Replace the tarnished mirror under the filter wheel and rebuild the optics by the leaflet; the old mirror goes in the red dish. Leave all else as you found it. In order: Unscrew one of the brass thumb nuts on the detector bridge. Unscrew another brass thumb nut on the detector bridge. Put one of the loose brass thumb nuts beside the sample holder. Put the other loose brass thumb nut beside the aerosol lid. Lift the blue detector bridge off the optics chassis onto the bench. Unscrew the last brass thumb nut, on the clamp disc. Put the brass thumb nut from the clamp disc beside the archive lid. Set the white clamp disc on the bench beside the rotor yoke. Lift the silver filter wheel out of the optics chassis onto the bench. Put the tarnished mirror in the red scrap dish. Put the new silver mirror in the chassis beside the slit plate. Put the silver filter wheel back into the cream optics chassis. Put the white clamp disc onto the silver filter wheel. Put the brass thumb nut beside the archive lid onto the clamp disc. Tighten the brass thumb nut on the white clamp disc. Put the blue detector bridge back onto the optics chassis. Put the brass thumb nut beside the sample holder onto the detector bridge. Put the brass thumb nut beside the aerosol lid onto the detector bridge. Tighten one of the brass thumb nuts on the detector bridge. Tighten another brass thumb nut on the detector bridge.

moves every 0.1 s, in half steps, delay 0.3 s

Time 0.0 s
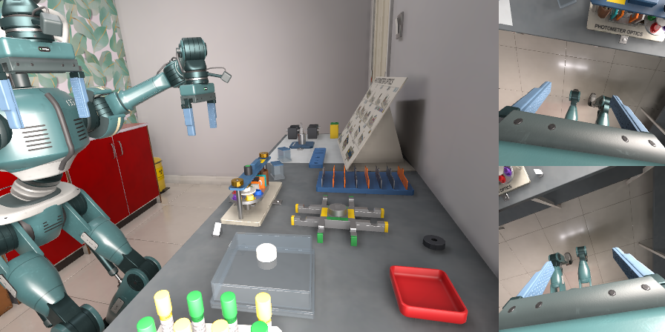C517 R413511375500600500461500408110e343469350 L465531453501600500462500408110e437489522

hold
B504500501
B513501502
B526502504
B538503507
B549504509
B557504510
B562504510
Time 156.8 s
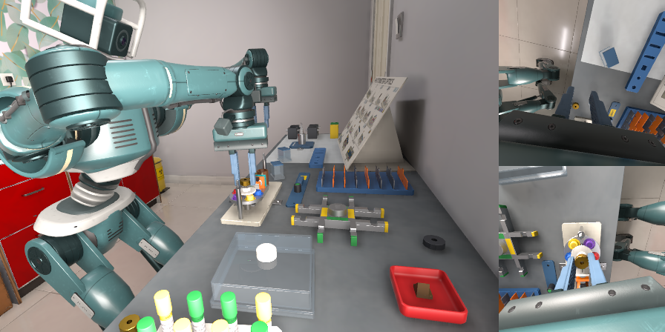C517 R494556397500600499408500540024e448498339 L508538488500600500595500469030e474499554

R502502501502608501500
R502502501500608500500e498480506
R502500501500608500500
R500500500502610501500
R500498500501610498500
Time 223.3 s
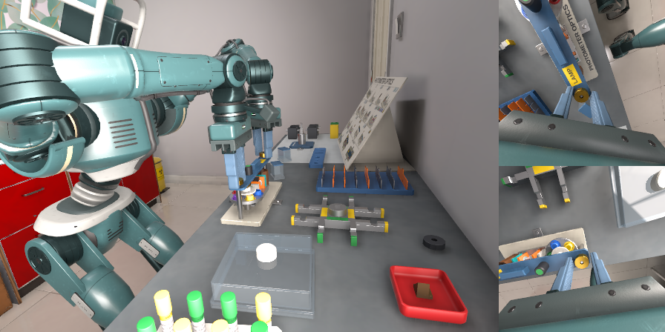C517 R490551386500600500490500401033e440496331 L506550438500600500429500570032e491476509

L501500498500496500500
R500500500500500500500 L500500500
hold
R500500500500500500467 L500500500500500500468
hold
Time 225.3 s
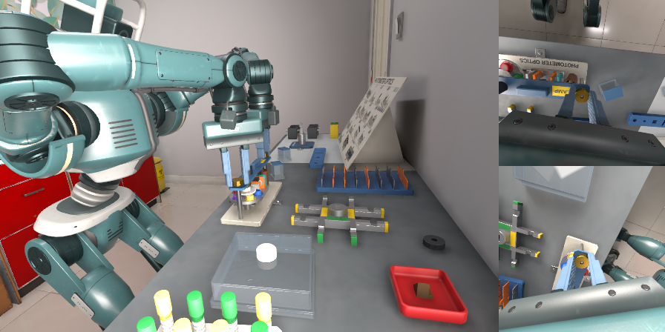C517 R490551386500600500400500507024e438490332 L506550438500600500568500573024e495485511

R500500500500610500500 L500500500499608502500
R500502500500610500500 L500500500499610502500
R500502500500610500500e496478509 L500500500499610502500e505514504
R500502500500608500500 L498500499499608502500
R500502500500610500500 L498500499499610502500
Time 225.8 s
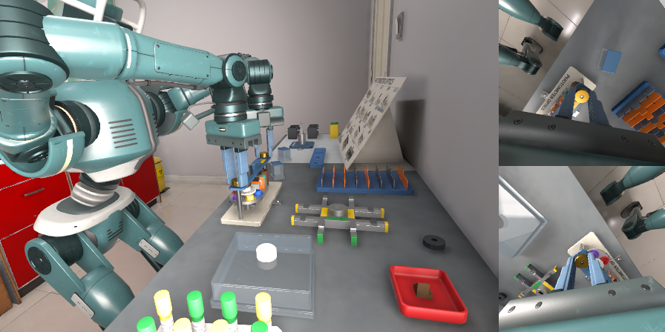C517 R490551386500600500444500583024e437485334 L507550438501600500600499492024e497491512

R500502500500608500500 L498500499499610502500
R501502498500610500500e494476515 L498500499499610502500e504514501
R501502498500610500500 L498500499499610502500
R501502498500610500500 L498500499499610502500
R501502498500610500500 L498500499499610502500
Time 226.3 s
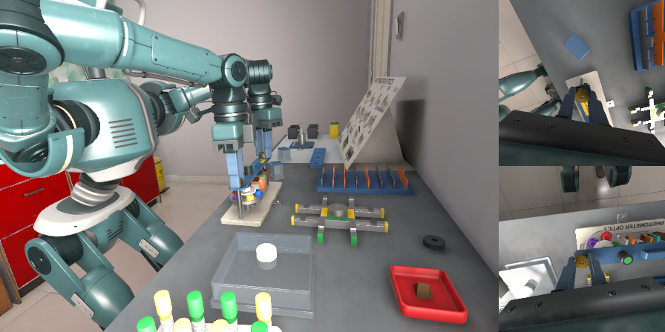C517 R490551386500600500539500592024e436479337 L507550438501600500547500412024e498495513

R501502498500610500500e495472517 L498500499499608502500e504510501
R501502498500610500500 L497500501499610502500
R501502498500608500500 L499500502499610502500
R501502498500602500500 L499500502501604503500
R501502498500566500500 L500500500501566503500
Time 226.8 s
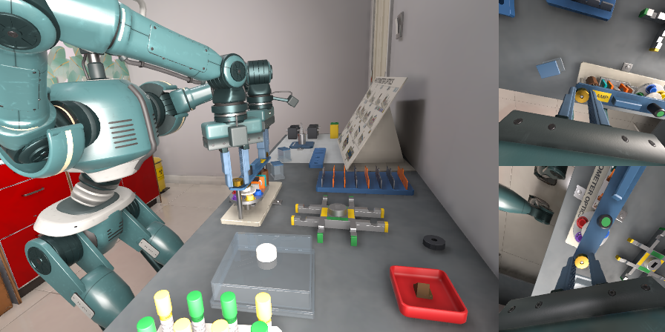C517 R490551386500600500600500506024e435472341 L507550438501600500442500419024e499498513

R499502497500526500500
hold
hold
R501502498500498500510 L499500502500500500510
R501502498500498500509 L499500502500500500509
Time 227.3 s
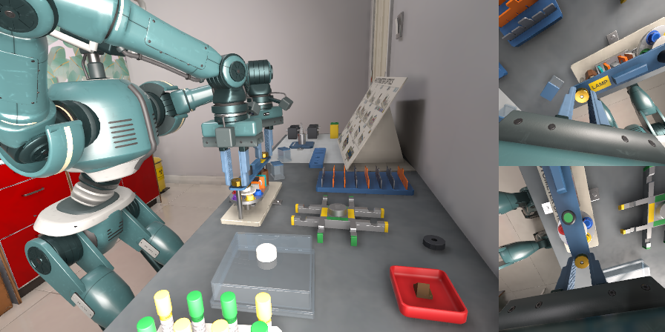C517 R491551386500600500594500466024e434469344 L507550438500600500415500447024e500501513

R500500500
R499498502500500500500
R499500502500492500500 L501500498499492502500
R500500500500454500500 L498500499500456500500e497490501
R500500500500414500500e503518486 L498500499500416500500
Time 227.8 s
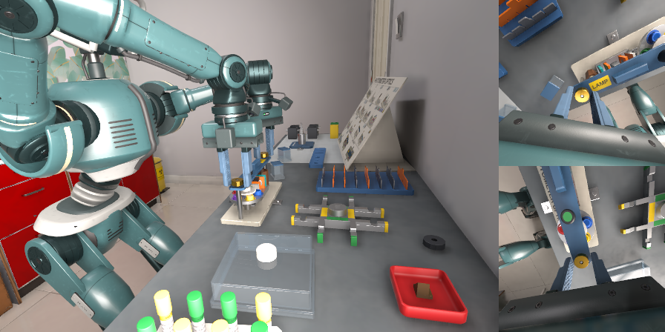C517 R490551386500600500594500467033e434469344 L506550438500600500415500447033e500501513

R500500500500396500500 L500500500500396500500
R500500500500392500500 L502500501502390501500
R501500498500390500500 L500500500502390501500e496482499
R501500498500392500500 L499500497500392500500
R499500502500390500500 L500500500500390500500
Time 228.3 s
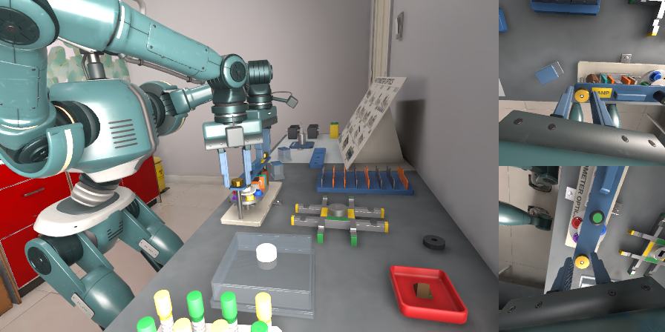C517 R490551386500600500593500537033e435474340 L506550438500600500471500404033e499498513

R499500502500390500500e503522488 L502500501500390500500
R500500500501390498500 L500500500501390498500e494482500
R500500500501390498500 L500500500503390499500
R500500500500390500500 L500500500500390500500
R500500500500390500500e506518491 L500500500500390500500e494482500
